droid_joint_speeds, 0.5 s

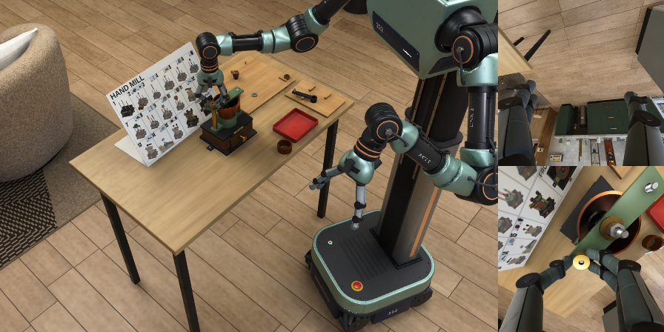R joints 27 18 68 17 -96 -166, 551 -384 203, 0 0 -100, -93 36 0, 20, tips 0 -21 146, 12 16 147, -12 17 147. L joints 7 36 133 31 -108 -58, 469 333 411, 44 8 -89, -18 98 0, 126, tips 0 75 145, 12 -74 147, -12 -74 147. Torso joints 920. Base. Camera 937 993 1382, -24 -64 -73, -93 37 -2

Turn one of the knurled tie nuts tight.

[0.00, 0.00, 0.00, 0.00, 0.00, 0.44, 1.00, 0.000, 0.052, -0.022, 0.000, -0.029, -0.016, 0.000, -0.041, -0.016, 0.00, 0.01, 0.00, 0.00, 0.00, 0.00, 0.00, 0.000, 0.000, 0.000, 0.000, 0.000, 0.000, 0.000, 0.000, 0.000, 0.000, 0.000, 0.000, 0.000]
